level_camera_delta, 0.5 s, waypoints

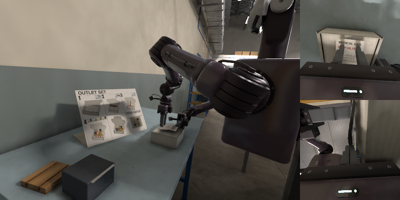R 185 300 855, -42 -1 -91, -1 100 0, 0. L 101 296 867, -1 100 1, 42 0 91, 30. Base. Camera 391, 1 18 98, 100 -8 0

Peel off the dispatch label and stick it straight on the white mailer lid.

R500502500500500500511 L500520499500500500500 B500500500
